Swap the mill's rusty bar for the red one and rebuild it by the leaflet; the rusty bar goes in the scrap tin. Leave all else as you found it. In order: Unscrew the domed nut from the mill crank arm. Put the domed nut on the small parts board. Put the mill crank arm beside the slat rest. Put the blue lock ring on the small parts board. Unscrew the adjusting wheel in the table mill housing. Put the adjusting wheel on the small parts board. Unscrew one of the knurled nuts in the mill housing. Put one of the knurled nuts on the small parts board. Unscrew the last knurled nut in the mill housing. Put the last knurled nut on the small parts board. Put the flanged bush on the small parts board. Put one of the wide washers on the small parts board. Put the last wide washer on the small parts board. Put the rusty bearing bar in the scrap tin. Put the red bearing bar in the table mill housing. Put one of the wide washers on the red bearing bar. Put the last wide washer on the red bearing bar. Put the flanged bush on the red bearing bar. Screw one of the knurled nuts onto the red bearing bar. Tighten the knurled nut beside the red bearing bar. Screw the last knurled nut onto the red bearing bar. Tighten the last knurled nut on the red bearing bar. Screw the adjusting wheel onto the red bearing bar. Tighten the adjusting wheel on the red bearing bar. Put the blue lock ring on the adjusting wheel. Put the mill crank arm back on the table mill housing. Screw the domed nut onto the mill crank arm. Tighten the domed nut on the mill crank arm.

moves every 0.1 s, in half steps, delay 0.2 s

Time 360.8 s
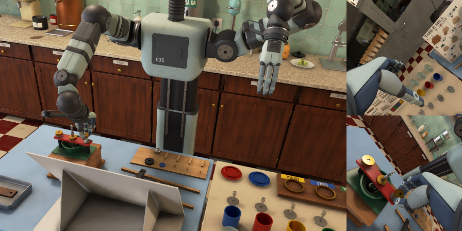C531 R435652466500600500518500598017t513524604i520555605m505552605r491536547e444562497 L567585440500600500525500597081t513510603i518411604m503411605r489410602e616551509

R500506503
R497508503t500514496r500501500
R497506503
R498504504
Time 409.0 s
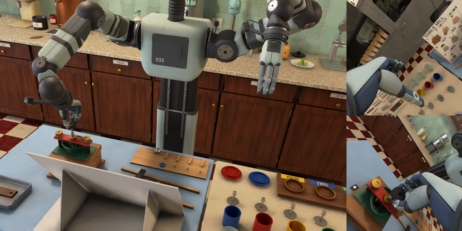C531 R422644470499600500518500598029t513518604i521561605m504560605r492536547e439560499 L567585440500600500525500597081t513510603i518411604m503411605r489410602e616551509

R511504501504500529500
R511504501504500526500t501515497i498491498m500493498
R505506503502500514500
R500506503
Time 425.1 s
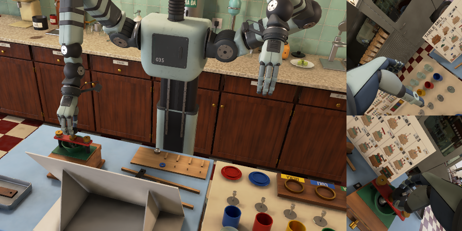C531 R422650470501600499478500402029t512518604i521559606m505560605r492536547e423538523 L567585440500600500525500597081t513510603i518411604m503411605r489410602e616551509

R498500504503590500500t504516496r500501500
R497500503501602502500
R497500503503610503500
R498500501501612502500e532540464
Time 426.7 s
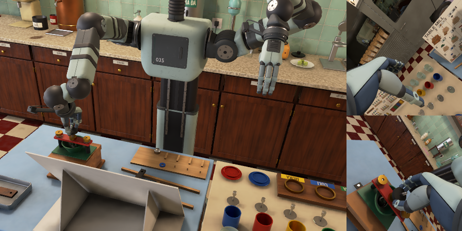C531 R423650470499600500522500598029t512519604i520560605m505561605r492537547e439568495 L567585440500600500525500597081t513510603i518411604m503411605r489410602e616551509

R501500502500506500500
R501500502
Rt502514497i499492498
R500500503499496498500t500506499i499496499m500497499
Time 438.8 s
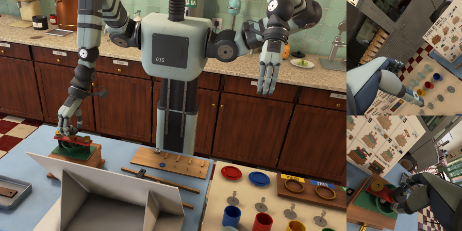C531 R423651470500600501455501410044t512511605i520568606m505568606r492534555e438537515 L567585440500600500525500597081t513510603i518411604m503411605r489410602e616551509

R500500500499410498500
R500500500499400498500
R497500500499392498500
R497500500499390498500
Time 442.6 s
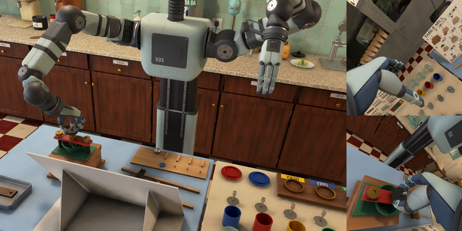C531 R422651470500600500579500562030t512518604i520560605m506560605r492534551e420564505 L567585440500600500525500597081t513510603i518411604m503411605r489410602e616551509

R501500502498604501500
R501500502500604500500r500501498
R501500502500604500500
R501500502500604500500
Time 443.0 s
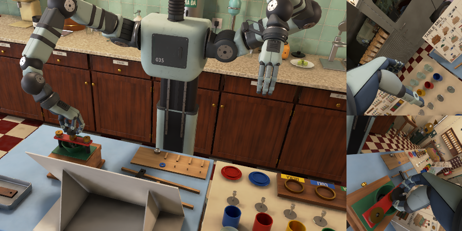C531 R422651470500600500597500478030t512517604i520560605m506560605r492534549e411552519 L567585440500600500525500597081t513510603i518411604m503411605r489410602e616551509

R501500502501604502500
R501500502501606502500t504517496i499493499m499492498r499501500
R501500502500604503500
R500500503500598503500
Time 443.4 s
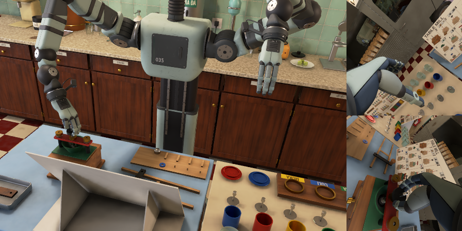C531 R422651470501600501560500420029t511517604i520559605m506560605r492535547e411545526 L567585440500600500525500597081t513510603i518411604m503411605r489410602e616551509

R500500503501594502500e557478471
R501500504500588500500
R501500504498582501500
R500500503501582502500
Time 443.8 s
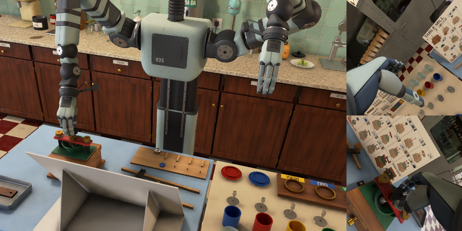C531 R422651470501600500481500402029t513518604i520560605m505560606r491536547e424538522 L567585439500600500525500597081t513510603i518411604m503411605r489410602e616551509

R500500503503586500500
R500500503501590502500
R498500501501596502500
R498500501501602502500t500516496i498491498m500491497
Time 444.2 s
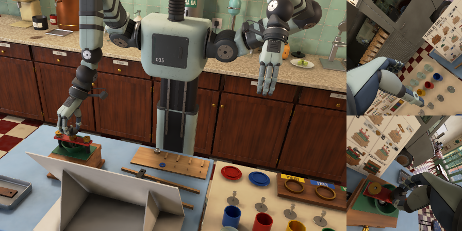C531 R422651470501600500433500426029t514518604i521560606m505560606r491536547e441538514 L567585439500600500525500597081t513510603i518411604m503411605r489410602e616551509

R498500501501606502500
R498500501501606502500
R498500501501606502500
R497498503500604500500
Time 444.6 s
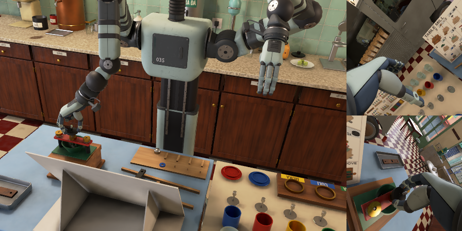C531 R423651470500600500400500492029t513518604i520560606m505560606r491536547e454544506 L568585440500600500525500597081t513510603i518411604m503411605r489410602e616551509

R497498503500604500500
R498498504501604502500
R501498504501606502500t508516496i499494498m500490497
R502500506500602500500
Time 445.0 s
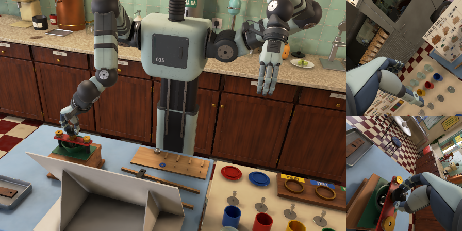C531 R422651470500600500425500566029t508518604i520559605m505561606r491536547e451554499 L567585439500600500525500597081t513510603i518411604m503411605r489410602e616551509

R501498504498570501500t512516497
Rt513515497i498492498
hold
R496498501499500498500t515515497i498491498
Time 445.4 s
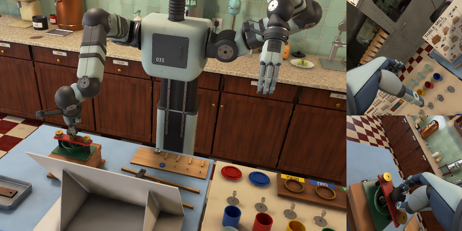C531 R423651470500600500484500599027t505520603i521560605m506560606r491536547e444564495 L568585440500600500525500597081t513510603i518411604m503411605r489410602e616551509

hold
Rt513513498i498492499m499492498
Rt505505499i499497499m500497499
Rt499500500i499500500m500501500
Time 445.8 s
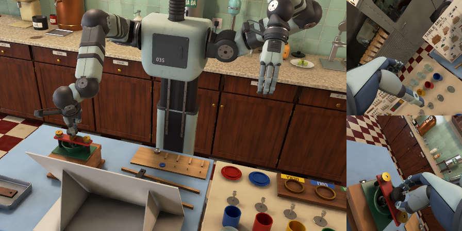C531 R423651470500600500486500599028t506520604i521560605m506560606r491536547e444565495 L568585440500600500525500597081t513510603i518411604m503411605r489410602e616551509

Rt500499500i500501500
Ri500501500
Rt501499500i500501500m500500499
Rt501498500i500502500m500502500
R498500504500500500500t503493500i500506500m500506499r500499502
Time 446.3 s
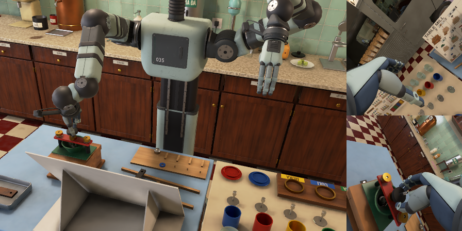C531 R423651470500600500486500599032t505518603i521562605m506562606r491536547e444565496 L567585439500600500525500597081t513510603i518411604m503411605r489410602e616551509

Rt505491501i499508500m500509500r500499504
Rt506493501i499506500m500506500r501498505
Ri499502500m500502500r501499505
Rt503499500r500499504
R500498503r500500503
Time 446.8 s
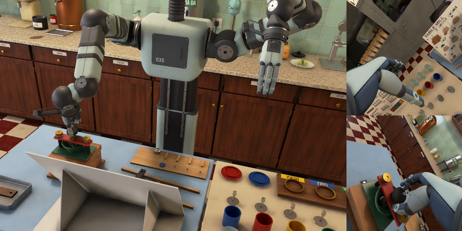C531 R423651470500600500487500599048t510510604i520569605m506570605r491534552e444565495 L567585439500600500525500597081t513510603i518411604m503411605r489410602e616551509

R498484504
R498468504t501500500
R498454504
R498448504
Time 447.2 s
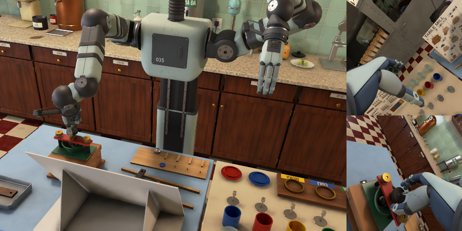C531 R423649470500600500486500599047t512509604i520569605m506569605r492534555e444564496 L567585439500600500525500597081t513510603i518411604m503411605r489410602e616551509

R500462503
hold
hold
hold
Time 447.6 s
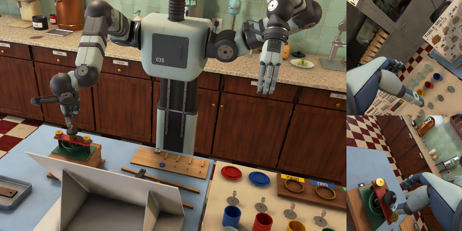C531 R423640470500600500486500599047t512509604i520569605m506569605r492534555e447558498 L568585440500600500525500597081t513510603i518411604m503411605r489410602e616551509

R497500503
hold
Ri500501500
Rt500497501i499505501m499492497
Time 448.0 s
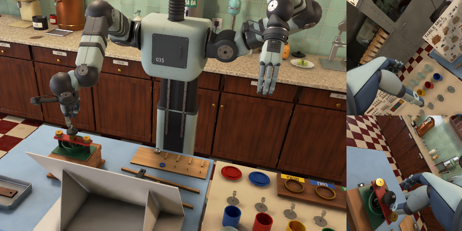C531 R423640470500600500486500599047t512509604i520569605m506569605r492534555e448558498 L567585439500600500525500597081t513510603i518411604m503411605r489410602e616551509

Rt500490501i496512501m498481487
Rt500484500i494517499m499469469
Rt500484498i494514497m500476464
Rm501486474
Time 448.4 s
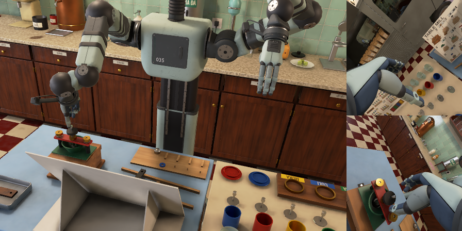C531 R423640470500600500486500599051t512503605i518578607m504556598r492534555e448558498 L567585440500600500525500597081t513510603i518411604m503411605r489410602e616551509

Rm501496488
Rm501498494
Rm500500496
hold
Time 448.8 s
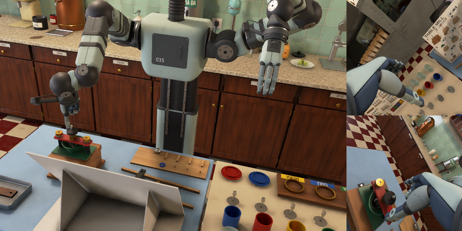C531 R423640470500600500486500599058t512490603i513585605m505536566r492534555e448558498 L567585440500600500525500597081t513510603i518411604m503411605r489410602e616551509

hold
Rm500500499
hold
R504500505500498500500t501507501i500498500
R524500506500488500500t501510498i500494498
R548502509500472500500t500513493i500492494
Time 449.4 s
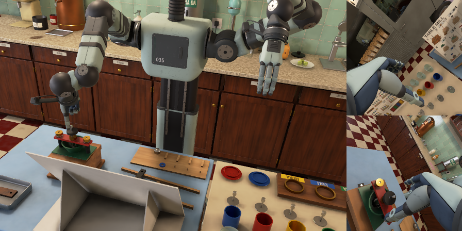C531 R423640470500600500486500599058t512490603i513585605m505536562r492534555e448558498 L567585440500600500525500597081t513510603i518411604m503411605r489410602e616551509

R573506513500446500500t500512489i500491490
R587512514499422498500t500511488i500492487
R588516513499406498500t500510493i500491491
R583520513502396499500t501510496i501491495
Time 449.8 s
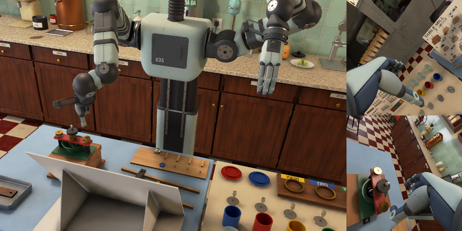C531 R438642471500600500449500586035t513507594i513572597m505536562r492534555e455552500 L567585439500600500525500597081t513510603i518411604m503411605r489410602e616551509

R572524512502394499500t500503500i500501500e543482516
R563524511500394497500t500504499i500496499m500500499r500500499e512492508
R559526510500394497500t500500499m500501500r500500501e497500500
R555528508499392498500t500503499i500494499e500504497
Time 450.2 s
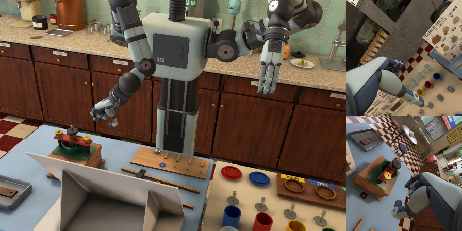C531 R454647474500600501403500524025t513514591i513567592m505536562r492534555e464547504 L568585440500600500525500597081t513510603i518411604m503411605r489410602e616551509

R555528508499392498500t500499500i500499500m500500501r500500501e507502499
R555530508499392498500t500503500i501496499m500500499r500500499e496510493
R553532509499394498500t500499500i500499500m500499500r500500499e489516488
R549532507499394498500e482514489
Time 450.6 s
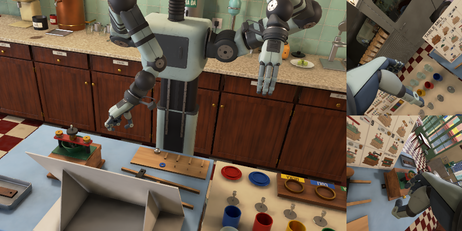C531 R465652475500600501412500453021t513516590i514562591m505537562r492534556e464547504 L567585440500600500525500597081t513510603i518411604m503411605r489410602e616551509

R546534507500396497500t500503499i500496499m500500499
R543534507500400497500t500501500i500500501m500500501r500500501
R539534508500412497500t500503500i500498500m500501500r500501500e454512490
R532530506500424497500t500500501i499502501m500500501r500500501e465506496
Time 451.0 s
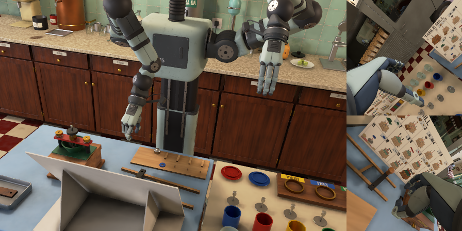C531 R477660476499600501472501404018t513517590i514559591m505536562r492534555e460551501 L568585440500600500525500597081t513510603i518411604m503411605r489410602e616551509

R534528505497428497500i500502500e444518493
R537530502497428497500i500502500e423538488
R535532501500428497500e427548487
R540536503500422497500e447552485
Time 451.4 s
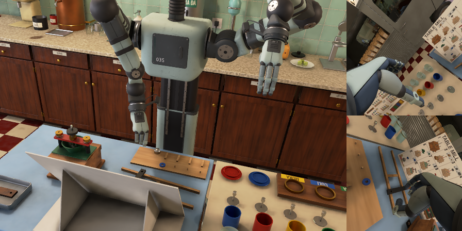C531 R485667477499600500531501405018t513518591i514561592m505537563r492534556e450554500 L568586440499600500525500597081t513510603i518411604m503411605r489410602e616551509

R553548506500410497500
R562560507500404497500
R556564507499420498500
R539560505499444498500
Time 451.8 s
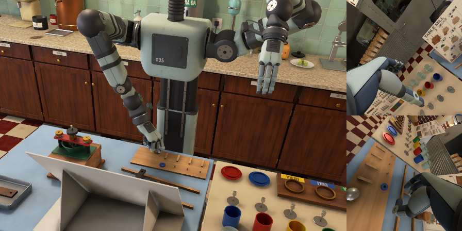C531 R495677478500600500581501441018t513518591i514561591m505537563r492534556e441565496 L567585440500600500525500597081t513510603i518411604m503411605r489410602e616551509

R520548504500468500500
R503532503500488500500
R497514503
R497502503499500498500
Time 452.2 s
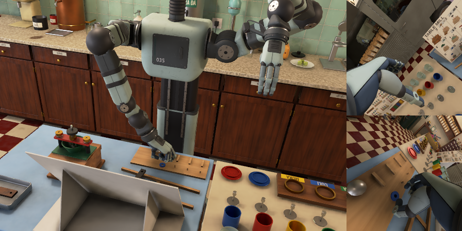C531 R503689478499600500597501474018t513518591i514561591m505537563r492534556e447579491 L568585439500600500525500597081t513510603i518411604m503411605r489410602e616551509

hold
hold
R500508500
R500518500
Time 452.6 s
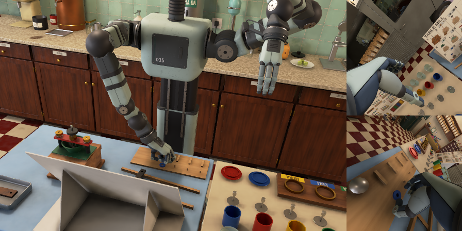C531 R503690478500600500597500474018t513518591i514561591m505537563r492534556e447580491 L567585440500600500525500597081t513510603i518411604m503411605r489410602e616551509

R498520501
R497516503500500500500
hold
R498500501
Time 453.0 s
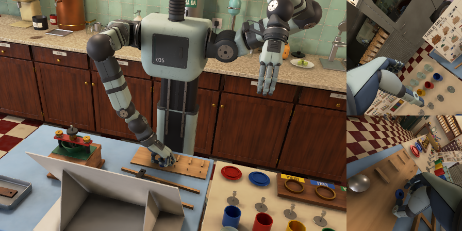C531 R503693478500600500597500474018t513518591i514561591m505537563r492534556e447583491 L567585440500600500525500597081t513510603i518411604m503411605r489410602e616551509

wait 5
R498498501
hold
hold
R498500501t501502500i500498500
Rt501505500i500495500
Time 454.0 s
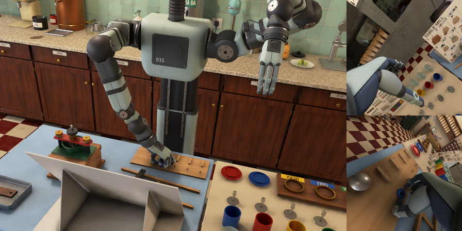C531 R503694478500600500597500474018t513518591i514561591m505537563r492534556e447584491 L567585440500600500525500597081t513510603i518411604m503411605r489410602e616551509

hold
Ri501495500
Ri501495500
Rt500501500i501495500
Rt500499500i500499500
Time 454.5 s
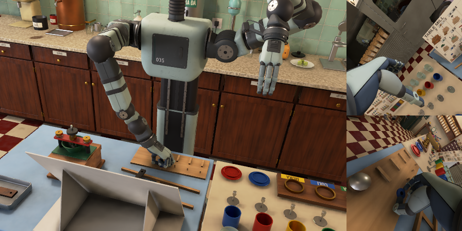C531 R503694478500600500597500474012t514522591i514557592m505537563r492534556e447584491 L567585440500600500525500597081t513510603i518411604m503411605r489410602e616551509

Rt500500499i500498499m500500499r500500499
R498498501t500502498i500497498m500500497r500500497
R498492501
R498484501t500504499i500496499m500500497
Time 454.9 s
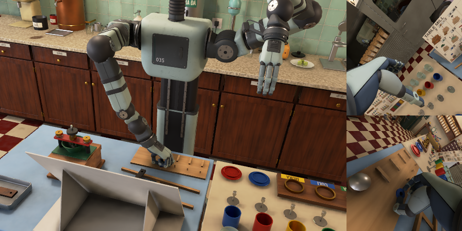C531 R503694478500600500597500474011t514522591i515554592m505536562r492534556e447584491 L567585440500600500525500597081t513510603i518411604m503411605r489410602e616551509

R500480503t500504499i501495499m500500497r500500498
R498478504t500505499i501494498r500500498
R491466502500504500500t500505498i501493497m500500497r500500498
R482454500500510500500r500500498
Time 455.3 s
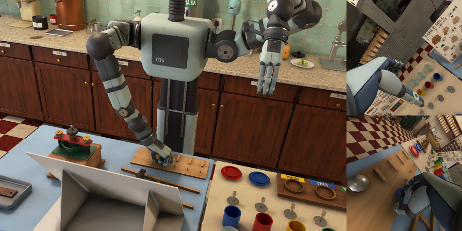C531 R503691478500600500597500474010t514523591i515554592m505537559r492534553e447581491 L567585440500600500525500597081t513510603i518411604m503411605r489410602e616551509

R460442497500520500500
R438432496500528500500m500500498r500500498
R424428495500540500500t500506497m500500498r500500498
R418428495500550500500m500500498
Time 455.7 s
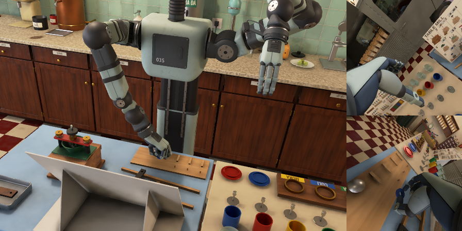C531 R498682477500600500594500466010t514523591i515553592m505537556r492534550e443572493 L568585439500600500525500597081t513510603i518411604m503411605r489410602e616551509

R417426493500556500500m500501498r500501498e443430553
R417428493500560500500
R415432494500564500500
R413434491500568500500
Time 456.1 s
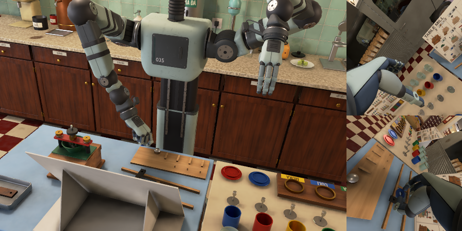C531 R481666476500600500577500436010t514523591i515554592m505537554r492534548e431556503 L567585440500600500525500597081t513510603i518411604m503411605r489410602e616551509

R407438491501568502500r500501499
R406444492501566502500
R401454491500562500500
R399462491500558500500
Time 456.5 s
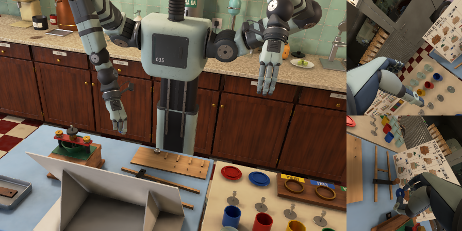C531 R462651474500600500536500407010t514523591i515554592m505538553r492535547e426541517 L567585440500600500525500597081t513510603i518411604m503411605r489410602e616551509

R393470490501552502500
R393480490501544502500
R406492492500532500500
R422502494498522501500
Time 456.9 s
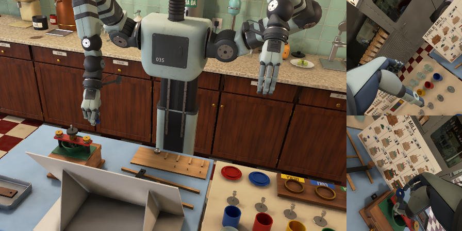C531 R439643472500600500493500400010t514523591i515554592m505538553r492536547e425533528 L567585440500600500525500597081t513510603i518411604m503411605r489410602e616551509

R449514497498512501500
R476518500
R491512502501502502500
hold
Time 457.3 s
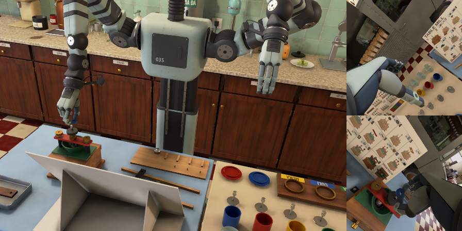C531 R422644470500600500474500403010t514523591i515554592m505538553r492536547e419536530 L567585440500600500525500597081t513510603i518411604m503411605r489410602e616551509

hold
hold
hold
hold
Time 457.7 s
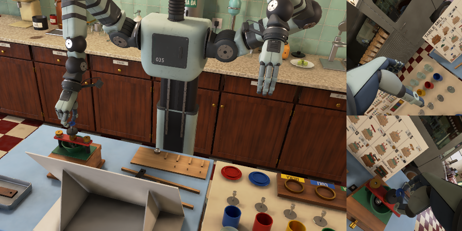C531 R422645470500600501474500404010t514523591i515554592m505538553r492536547e419536529 L567585440500600500525500597081t513510603i518411604m503411605r489410602e616551509

R498500501
R496502501
R496504501
R498506501
R500506503
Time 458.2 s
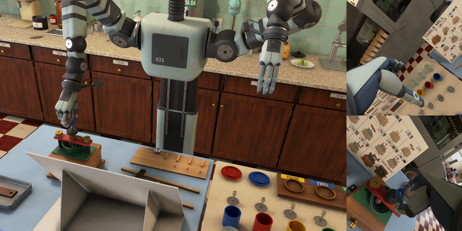C531 R421645470500600501474500404010t514523591i515554592m505538553r492536547e419536529 L567585440500600500525500597081t513510603i518411604m503411605r489410602e616551509

R500508503
R500508503
R500508503
R498508504
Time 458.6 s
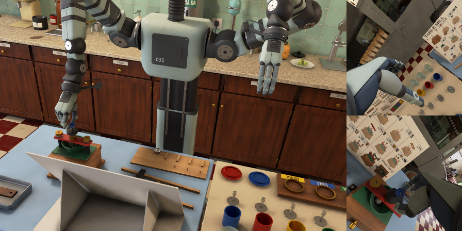C531 R421647470500600500474500404010t514523591i515554592m505538553r492536547e419538527 L567585440500600500525500597081t513510603i518411604m503411605r489410602e616551509

R497506503
hold
R500502500
hold
